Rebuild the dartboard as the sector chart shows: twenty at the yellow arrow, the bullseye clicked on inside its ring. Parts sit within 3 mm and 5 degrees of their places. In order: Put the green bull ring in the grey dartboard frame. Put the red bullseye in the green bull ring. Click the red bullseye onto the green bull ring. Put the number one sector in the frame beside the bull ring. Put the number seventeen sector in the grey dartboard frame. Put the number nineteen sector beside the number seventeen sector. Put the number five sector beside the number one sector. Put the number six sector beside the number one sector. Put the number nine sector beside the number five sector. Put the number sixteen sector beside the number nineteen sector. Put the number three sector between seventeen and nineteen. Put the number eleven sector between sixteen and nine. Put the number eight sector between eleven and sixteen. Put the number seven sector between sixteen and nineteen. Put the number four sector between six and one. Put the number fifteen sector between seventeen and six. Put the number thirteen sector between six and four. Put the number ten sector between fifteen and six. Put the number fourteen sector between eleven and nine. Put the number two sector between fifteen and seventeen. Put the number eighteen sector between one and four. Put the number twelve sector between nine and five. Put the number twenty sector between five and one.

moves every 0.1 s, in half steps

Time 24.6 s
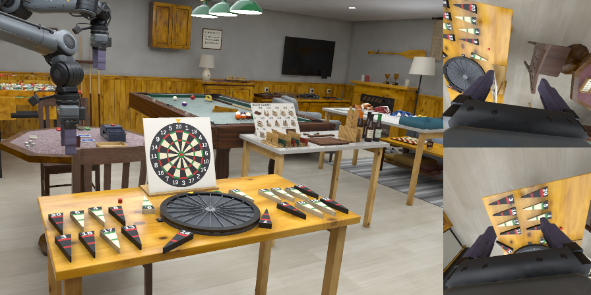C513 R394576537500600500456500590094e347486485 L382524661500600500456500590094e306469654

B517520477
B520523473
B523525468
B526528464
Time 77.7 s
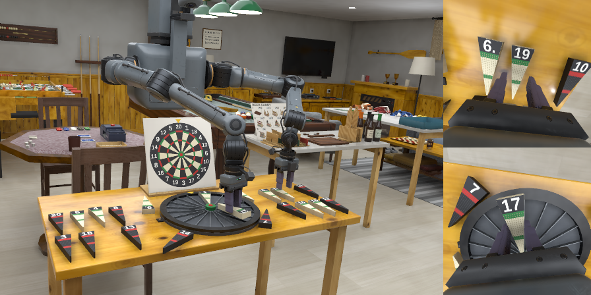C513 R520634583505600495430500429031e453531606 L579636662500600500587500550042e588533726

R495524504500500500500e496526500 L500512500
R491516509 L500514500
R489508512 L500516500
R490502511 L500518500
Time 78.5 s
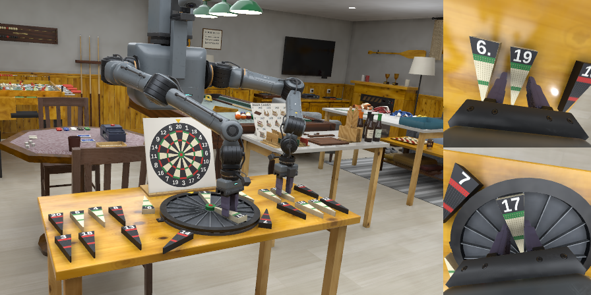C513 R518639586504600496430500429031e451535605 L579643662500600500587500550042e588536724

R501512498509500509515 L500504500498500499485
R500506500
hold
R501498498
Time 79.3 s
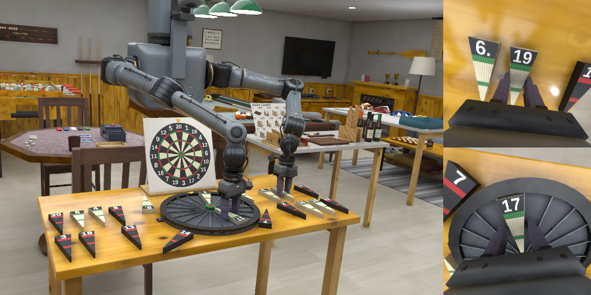C513 R518640585500600500430500429046e455538610 L579643662500600500587500550030e588536725

R500482500 L501476498
R496470498 L499462497500502500500
R487466498500500500497 L494454495502506501500
R469468495500502500500 L486458484500520500500
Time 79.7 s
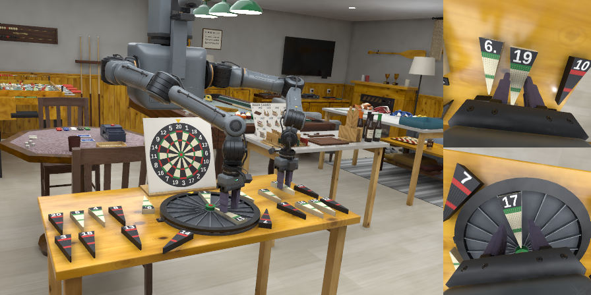C513 R516634585500600500430500429046e453533606 L578634661500600499589500546030e588533726

R445476490502504501500 L474470468500536500500
R413488485502506501500 L458486451500554500500
R390496482500508500500 L446496439498570499500
R371500479500510500500 L439500430498580499500e490498418
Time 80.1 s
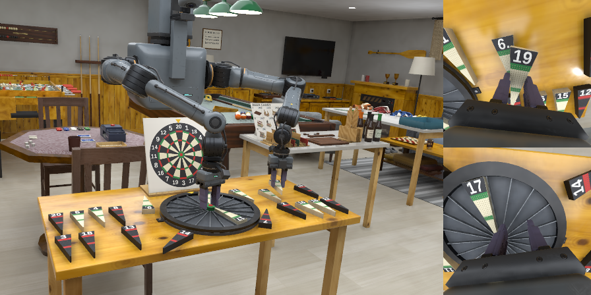C513 R496631581500600500426500433043e434527593 L568632650500600499600500502030e588533717

R365500478502510501500 L436500427498586499500e485496411
R363500477502510501500 L435498421499588497500e478498408
R362502479500510500500 L434500423499588497500e472500409
R362502479500510500500 L436500424497588496500e470494415
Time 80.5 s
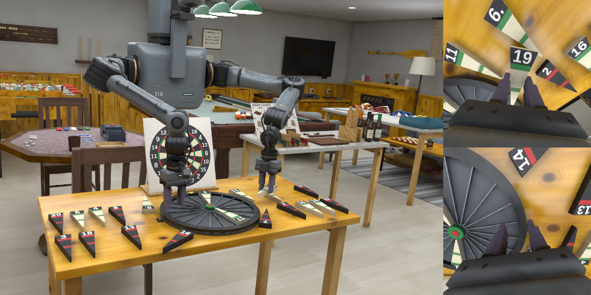C513 R465631576500600499421500439043e406524583 L554632632501600497579498439030e583532697

R362500479502510501500 L435500426497588496500e464492416
R362498479502510501500 L435498426499588497500e456492415
R363500477500510500500 L434498423499588497500e449492415
R362502479500510500500e377504529 L436500424497588496500e444490417
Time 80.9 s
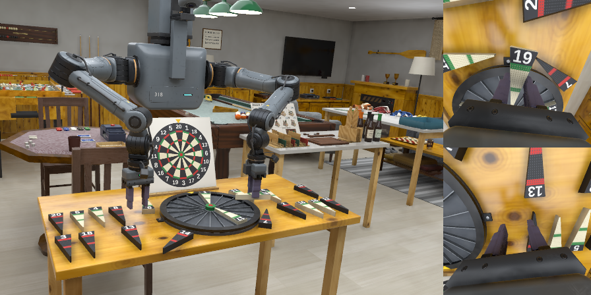C513 R435631571500600500416500445043e378522584 L539631616501600496523496403030e574531678

R362504479500510500500e379514539 L436500424498588495500
R362508479502510501500 L436500424498588495500
R367512479499510502500 L436500424498588495500
R384516481499508502500 L436498424498588495500
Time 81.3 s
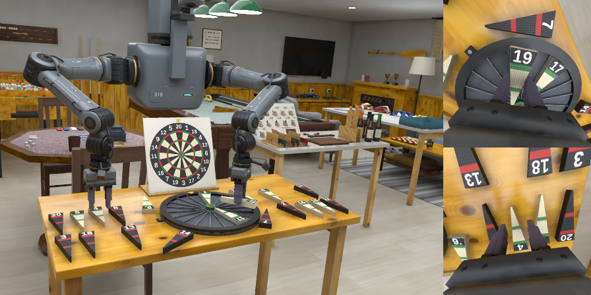C513 R405633566500600500412500452043e352524594 L525632599501600495457496410030e559528661

R404518485500508500500 L435498426498588495500
R434514489e458516530 L436500424498588495500e408486439
R460510495500502500500 L438502428498586495500
R482504495 L446500434498576495500
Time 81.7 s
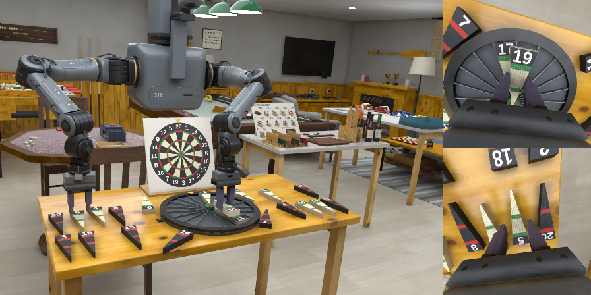C513 R392636564500600500411500454043e343527601 L511632582501600493411498455030e539526648

L456500446498562495500
R502500501 L469500464499542497500
L481500479499526497500
L493500492498512499500
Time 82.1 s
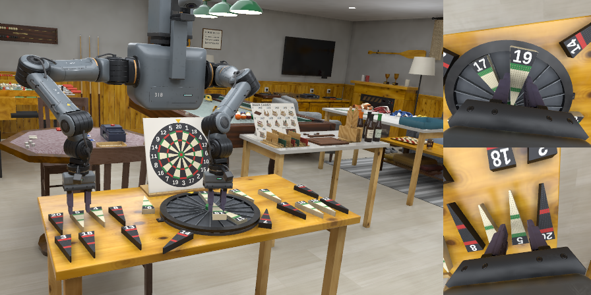C513 R392636564500600500411500454043e342527601 L505632575502600493401500483030e526527643

L497500496
L501500498500500500500
L500500500
L499502502
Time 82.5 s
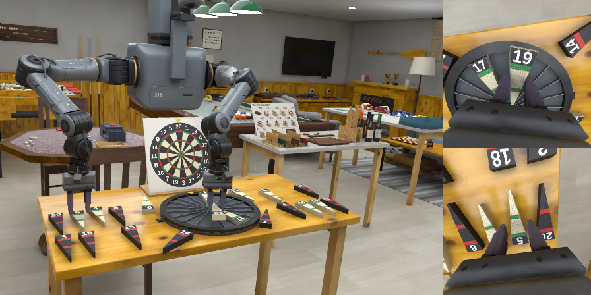C513 R392636564500600500411500454043e342527601 L505632575502600492401500483030e526527643

R500502500 L501512503
R500504500 L501524503502500501500e497528501
R501508503500502500500 L500528504e499536502
R501512503 L499526506
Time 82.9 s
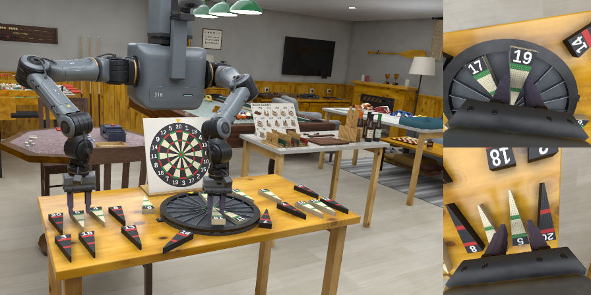C513 R393637564500600500411500455043e343527600 L505637576501600493401500483030e525532643

R501516503 L499516511
R499516502 L499506515
R500518500 L499502515
R500518500 L499502511
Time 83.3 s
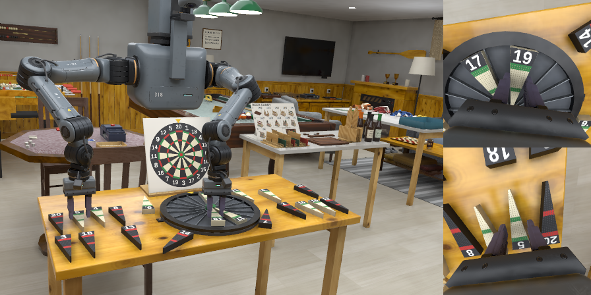C513 R393641565500600500411500455043e344528600 L505638579501600493401500483030e528532644

R500516500 L497502505
R500512500 L500502500504500502500
R500508500 L501508498511500501500
R500504500500500500485 L499512497513500502515
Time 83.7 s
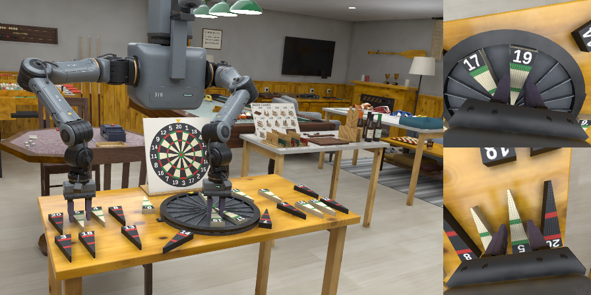C513 R393643565500600500411500455043e345529599 L505640579500600498401500483030e525534643

R500502500
L501500498503500499500
hold
hold
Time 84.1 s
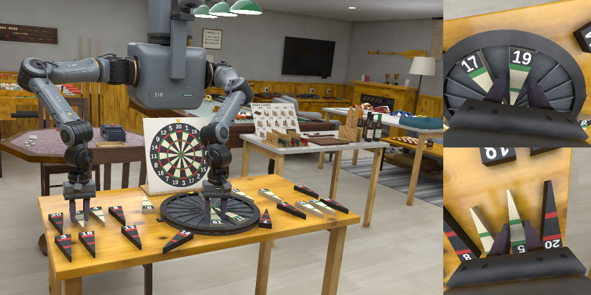C513 R393644565500600500411500455031e345529599 L505640579500600500401500483045e521536643

hold
R500498500500500500496
R500488500 L500492500
R500474500 L501482503
R502460501 L503470504
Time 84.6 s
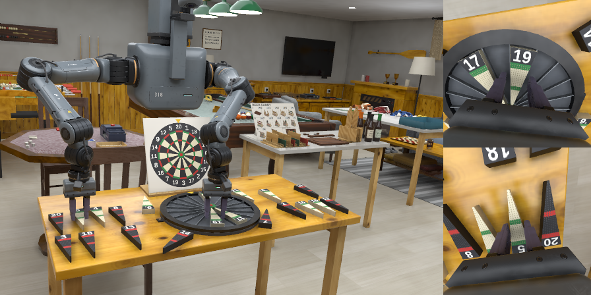C513 R393641565500600500411500455031e344528600 L505638579500600500401500483045e522534643

R507454504 L505464507500500500497
R524458515502498501500 L518468523500498500500
R546470528502496501500 L536476543500494500500
R571486546502492501500 L557488568500492500500
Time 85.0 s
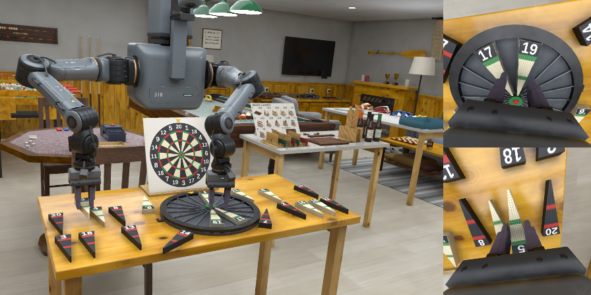C513 R398632568500600500411500454031e343526600 L509632584500600500402500481042e533527645

R590496557501490503500e554494460 L571496588502490501500
R604500565503488504500 L580500602502488501500
R609500567504488502500 L585500607500486500500
R610502570504488502500 L586500607500488500500
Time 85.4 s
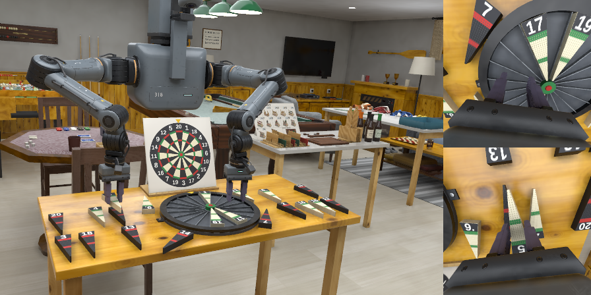C513 R420631582498600501416499446031e358526591 L526631605501600500404501472042e558524660

R610500570502488501500e604504459 L586500609502488501500
R612500571503488499500 L586502609502486501500e582488598
R610500570504488500500 L586504609500486500500e574484605
R612500571504488502500 L585508606500488500500e566498613
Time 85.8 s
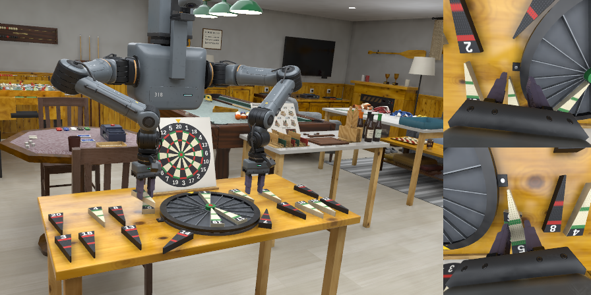C513 R444631598497600503421500439031e383527584 L545631630500600500407500463042e577521682

R613500569502488501500 L583514606502488501500e559522622
R608500569502488501500 L573518594502490501500e543522610
R605500567502488501500 L560518576500492500500e528518591
R593500559502490501500 L542512549500494500500
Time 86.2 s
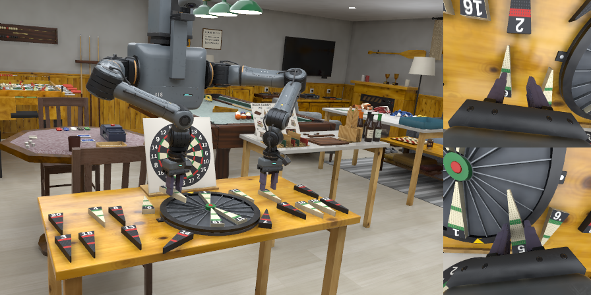C513 R468632613495600504427499432031e411531584 L561635650500600500410500456042e587525706

R575502550502492501500e548508511 L524510532e508516540
R552500531502494501500e558506519 L510504512500498500500
R533502519
R516500508 L501500498
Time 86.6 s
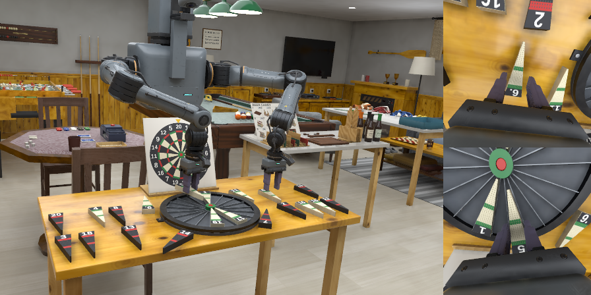C513 R481632621494600505430500429031e425532589 L564636654500600500411500454042e588527712

hold
hold
R500500500
R500502500
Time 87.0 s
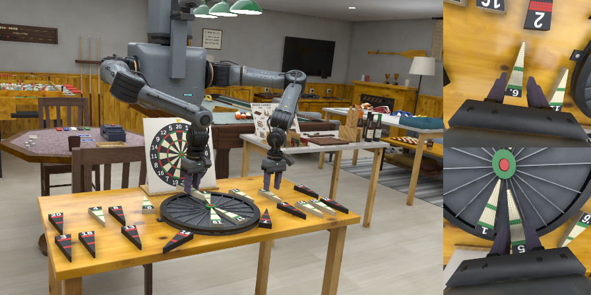C513 R481632622495600505430500429031e425533589 L564636654500600500411500454042e588527712

R499514502 L500502500
R499526502 L500504500
R501528498 L499508502
R505524496 L500510500
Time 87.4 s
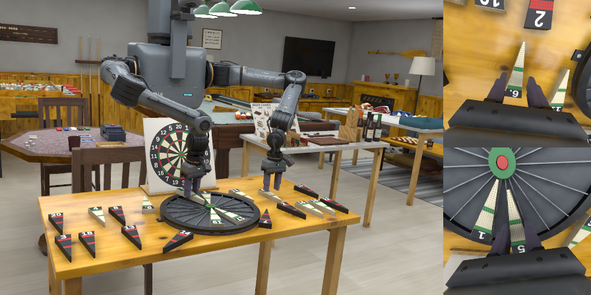C513 R481637621494600505430500429031e426535589 L564637655500600500411500454042e588527712

R508516493 L500514500
R513508489 L500518500
R511502488 L500518500
R506500492498500499500 L500518500
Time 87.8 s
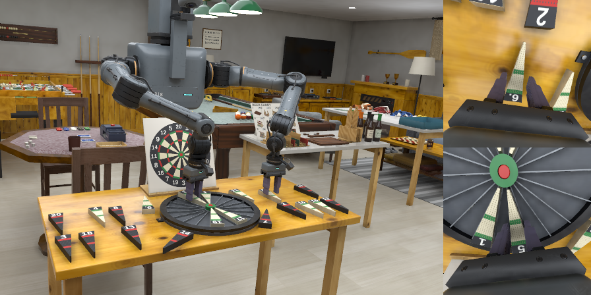C513 R483639619495600505430500429031e427537590 L564641655500600500411500454042e587529710

R504500497 L500516500
R501504498497500496500 L502512501
R500508500495500493500 L502508501
R496510503491500491516 L499506502500500500485
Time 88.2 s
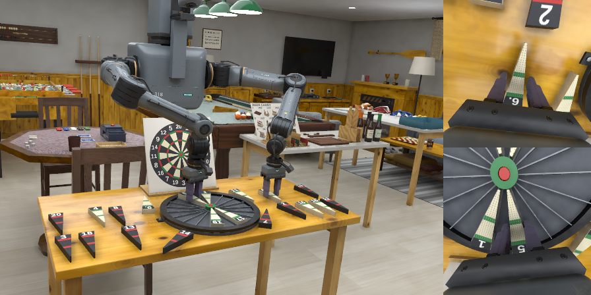C513 R483640619498600502430500429031e426537590 L564643655500600500411500454042e587530710

R498508504
hold
hold
hold
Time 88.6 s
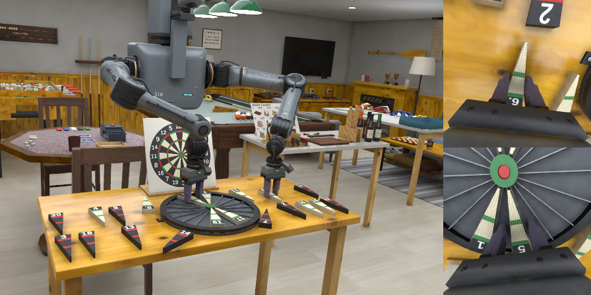C513 R483641619500600500430500429047e426538590 L564644655500600500411500454031e587530710

hold
R500498500 L501498498
R500490500 L501488498
R498482499 L498474499500500500496
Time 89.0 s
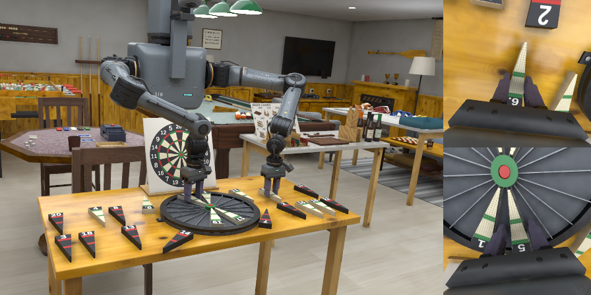C513 R483639619500600500430500429047e425537589 L564642654500600500411500454031e587530710

R496470498 L498460499500502500500
R493462496500504500497 L494452495500508500500
R475468492500510500500 L482458482501522498500
R452478489500516500500 L465470467501538498500
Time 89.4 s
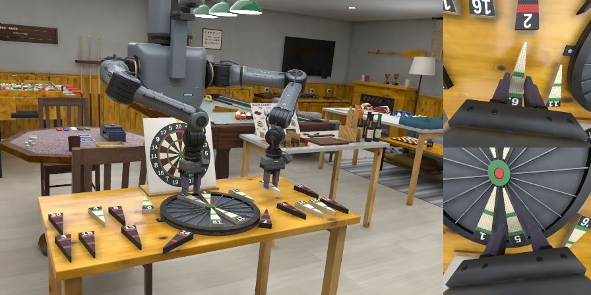C513 R479632618500600500426500432047e422533588 L561633652501600500406501465031e587526710

R425488479500524500500 L446484448503558499500e483486424
R405498474500532500500 L434494432504576497500e466486395
R389508472500536500500e389496484 L421500421504588497500e457490381
R386514473500536500500 L417502421504594497500e441492382
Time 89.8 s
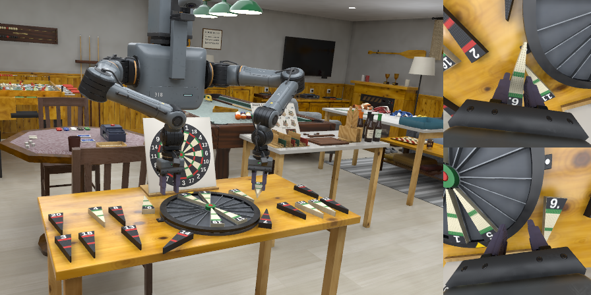C513 R458632613500600500412500452044e402532583 L546631636503600502403502524031e581523690

R398516475502534501500 L418500419505594498500
R418518480502528501500 L421500421505592498500
R445514485500518500500 L428500429505580498500
R466510492500512500500 L443502441504566500500
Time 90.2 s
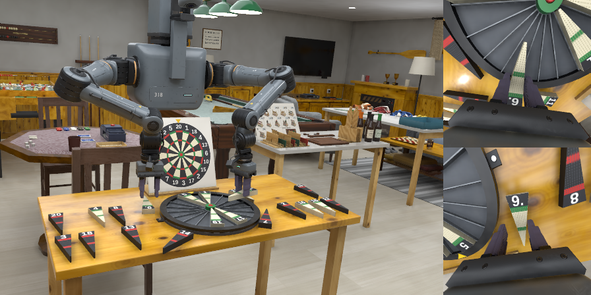C513 R442636608500600500405500469044e382533584 L529632620506600503438501578031e566522667

R485504494 L462502460503546499500
L478500477502528501500
R502500501 L489500490500514500500
L497500496
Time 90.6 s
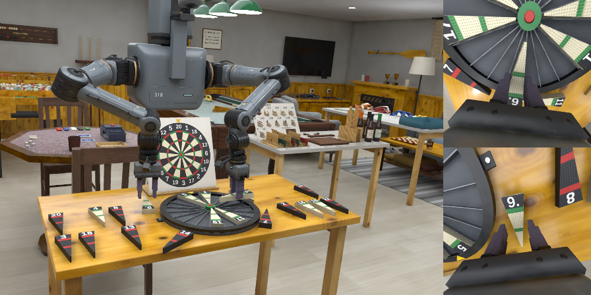C513 R441636608500600500404500471044e379533584 L525632615507600503454500589031e559521661

hold
hold
R500502500 L502512501
R500504500 L502524501502498501500
R497508501499502502500 L500528500
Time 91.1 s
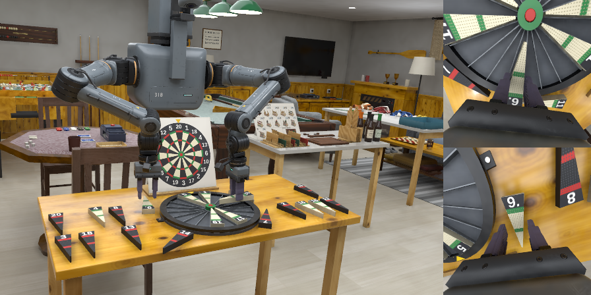C513 R441636608500600500404500471044e380534584 L525635615506600504453500588031e559523660

R497512501 L495524497
R497516501500502500500 L489516495
R498516499 L486508493
R498516499 L486502493
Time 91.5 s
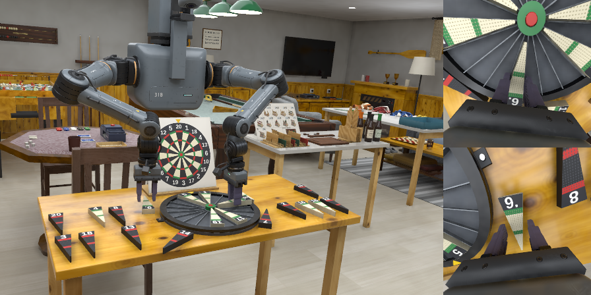C513 R440639608500600500404500472044e380536585 L523638614506600504453499588031e556526658

R500518500 L489500495
R502516501 L495502497499500502500
R502512501 L500504500498500504500
R500508500 L504508502495500509500
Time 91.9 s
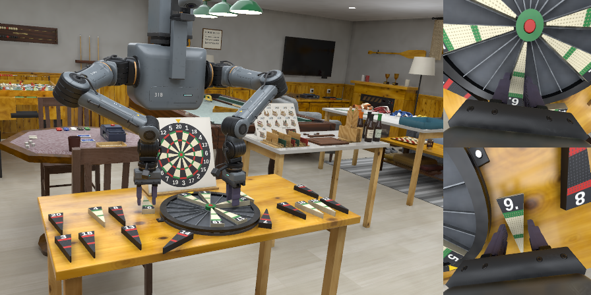C513 R440643608500600500404500472044e381538585 L522639614505600503453499588031e556527658

R500506500500500500484 L502510501495500511516
L504508502496500507500
L500502500
hold
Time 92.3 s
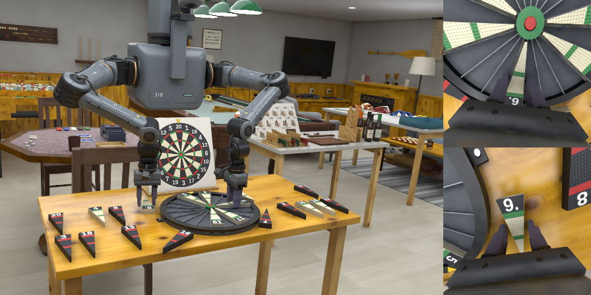C513 R440644608500600500404500472037e381538585 L522640614500600501453499588044e560528661

hold
hold
R500498500
R500488500500500500496 L500492500
R500474500 L500480500
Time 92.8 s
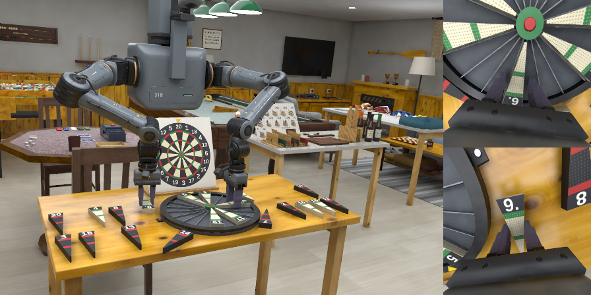C513 R440643608500600500404500472031e380538585 L522640614500600501453499588047e560527661

R501460498500504500500 L504470500500498500500
R504452497500508500500e499468497 L511464501500494500496
R512458499499522502500 L530468502500484500500
R523470498501538503500 L554476505500470500500
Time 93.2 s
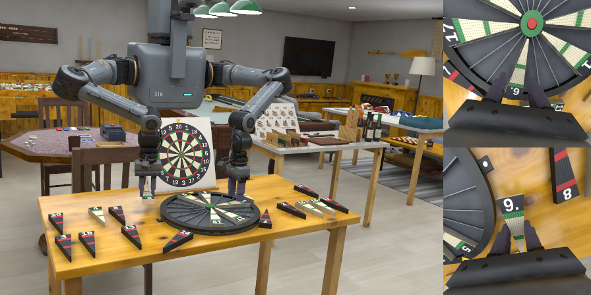C513 R441633608499600499402499481031e381532584 L525633614500600500448500585047e563523664

R538486500501560503500 L584488512500450500500
R547496497501580503500 L606496512500436500500
R555500499498592504500e564492493 L623502514500428500500
R555500497498596504500e574486495 L630502513500422500500e541506552
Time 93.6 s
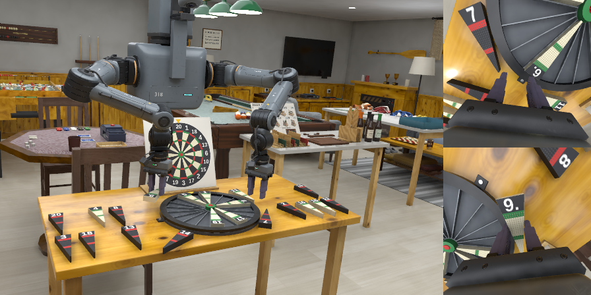C513 R451632608497600501407497536031e391532583 L547631617499600500415500553043e572524675

R559498494496598503500e568488499 L635500513500422500500
R556500495496600503500e566492503 L632500514500422500500
R556500495495598504500e563500505 L631508516501422498500
R554500496495596504500e563494508 L628512514501424498500
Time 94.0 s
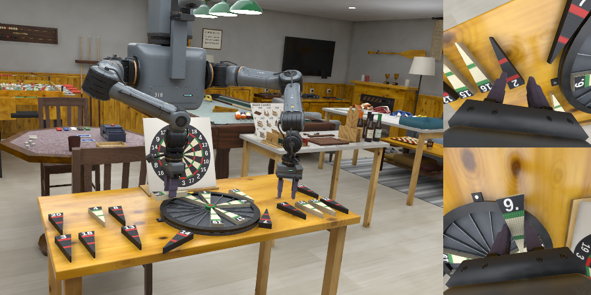C513 R464632607495600501457497590031e406531584 L577632620500600500400500495043e578526684

R548500498496584503500e550494508 L613516511500434500500
R539502498496570503500e543498509 L594518510498446499500
R525502499496548503500e537490508 L562516507499462497500
R517500498497528501500e522490505 L537510503501478498500
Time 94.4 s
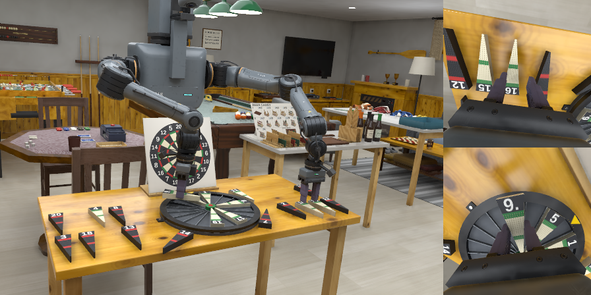C513 R473632606493600501508500600031e416529586 L598635623500600500411500455043e579531685

R505500498500514500500 L516504499500490500500
hold
R500500500 L500500500
hold
R500502500
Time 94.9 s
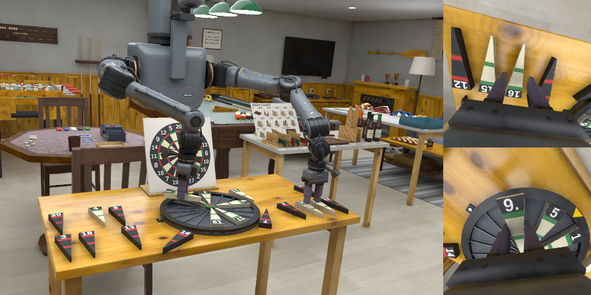C513 R473632606493600501514500599031e417529586 L600636623500600500413500451043e578532685

R500512500 L500502500
R500524500 L497504501
R502526501 L496508503
R506524501 L496512503
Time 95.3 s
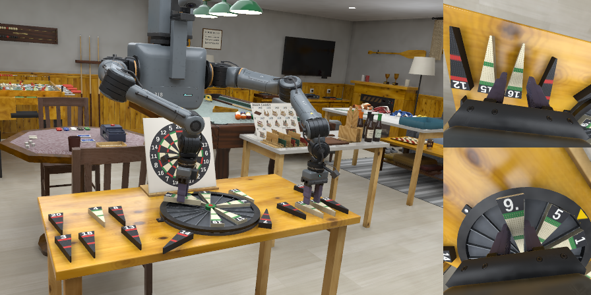C513 R473636606492600501514500599031e418532586 L599637623500600500413500451043e578532685

R513516497 L498516504501500498500
R517508498 L499516502
R514502498 L500518500
R512500499 L500518500
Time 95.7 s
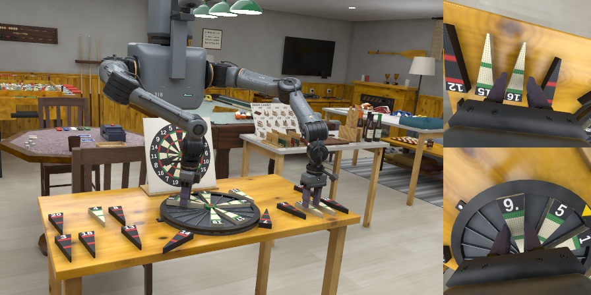C513 R476638606492600501514500599031e421533587 L599640624500600501413501451043e578534684

R505502498498500499500 L498516499
R500504500499500497500 L500512500
R497508501497500492500 L500508500
R497510501497500487515 L500504500498500499485
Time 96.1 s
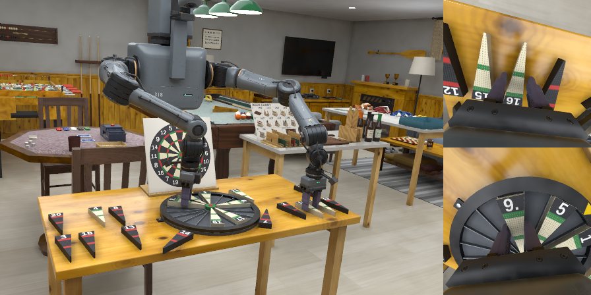C513 R477639606495600500514501599031e419534587 L599643624500600500413501451043e577536683

L500502500
R500502500 L502502501500500500500
R501500498501500498500
hold
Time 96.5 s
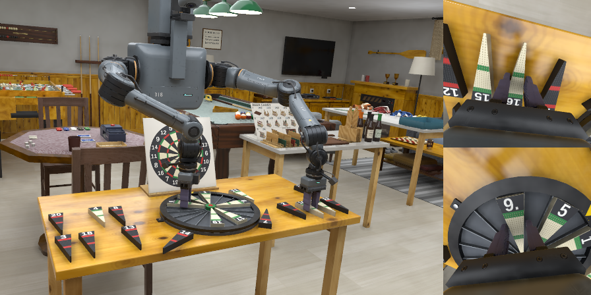C513 R477640606499600500514500599045e417535586 L599644624501600500413501451031e577536684

hold
L499498502
R501492503 L500488500500500500496
R500482500 L500474500
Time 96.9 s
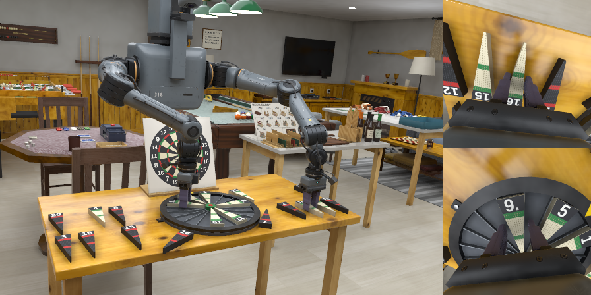C513 R477640606500600500514500599046e416535586 L599643624501600500413501451030e577536684

R499470497 L496460498500498500500
R493464492500502500497e491474495 L491452495500494500500
R480468478500508500500e477474493 L474456489500486500500
R464476461500512500500e454482490 L452470480499474502500
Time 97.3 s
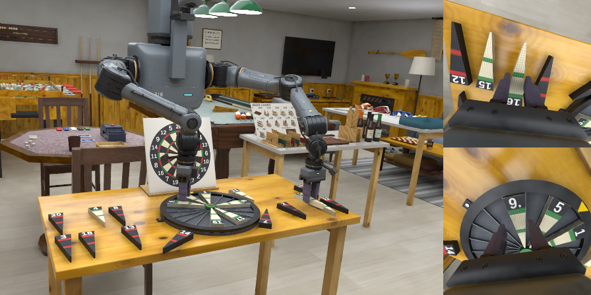C513 R475633604500600500517500599046e413530585 L597633622501600500416501446030e579530687

R445488440498518499500e434486489 L422486469499458502500
R430496421498524499500e424488490 L401496460499444502500
R418500411498526499500 L384500454499438502500
R415500407498528499500 L381500452498434504500
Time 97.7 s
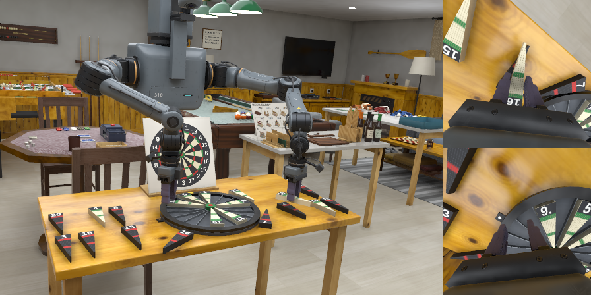C513 R461631588500600499533501594043e396527583 L576631614500600498443499418030e577533682

R413502406498528499500 L379502451498432504500
R413500406498528499500e423492505 L379500451498430504500e459522448
R413498403498530499500e435490514 L377500450500432504500e452516444
R414500404499530497500e440496512 L380500449500432504500
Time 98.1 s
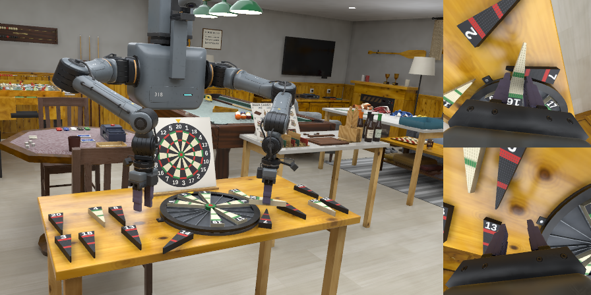C513 R442631566501600498553502585043e379526584 L549631603499600497491497400030e568537671

R413500406499528497500e450498510 L379500451500432504500
R412500405498528499500 L376500452498430504500e434508441
R414500404498528499500 L379500451498430504500e424508438
R414502404498530499500 L382500450500432504500e416520445
